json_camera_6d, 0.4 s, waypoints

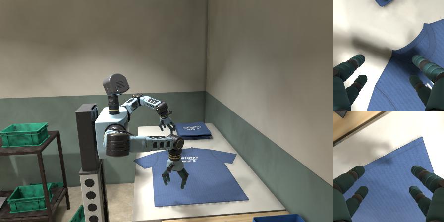R 44 362 1226, 2 96 27, -93 -8 36, 69, tips 19 -44 131, 19 42 131, -19 42 131, -19 -42 131. L 13 141 1835, 21 76 61, 81 21 -54, 70, tips 19 43 131, 19 -43 131, -19 -43 131, -19 43 131. Base. Camera 801, -2 -96 -27
{"right": {"position": [0.044, 0.362, 1.226], "rotation": [-0.372, 0.257, -0.892, -0.928, -0.082, 0.363], "gripper": 0.069, "thumb": [0.019, -0.044, 0.131], "index": [0.019, 0.042, 0.131], "middle": [-0.019, 0.042, 0.131], "ring": [-0.019, -0.042, 0.131]}, "left": {"position": [0.013, 0.141, 1.835], "rotation": [0.542, -0.613, 0.575, 0.814, 0.213, -0.540], "gripper": 0.070, "thumb": [0.019, 0.043, 0.131], "index": [0.019, -0.043, 0.131], "middle": [-0.019, -0.043, 0.131], "ring": [-0.019, 0.043, 0.131]}, "base": [0.000, 0.000, 0.000]}

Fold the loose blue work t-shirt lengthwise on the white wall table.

{"right": {"position": [0.047, 0.386, 1.243], "rotation": [-0.161, 0.271, -0.949, -0.987, -0.020, 0.161], "gripper": 0.067, "thumb": [0.019, -0.043, 0.131], "index": [0.019, 0.041, 0.131], "middle": [-0.019, 0.041, 0.131], "ring": [-0.019, -0.041, 0.131]}, "left": {"position": [0.003, 0.194, 1.826], "rotation": [0.272, -0.481, 0.833, 0.958, 0.053, -0.282], "gripper": 0.065, "thumb": [0.019, 0.041, 0.131], "index": [0.019, -0.041, 0.131], "middle": [-0.019, -0.041, 0.131], "ring": [-0.019, 0.041, 0.131]}, "base": [0.000, 0.000, 0.000]}
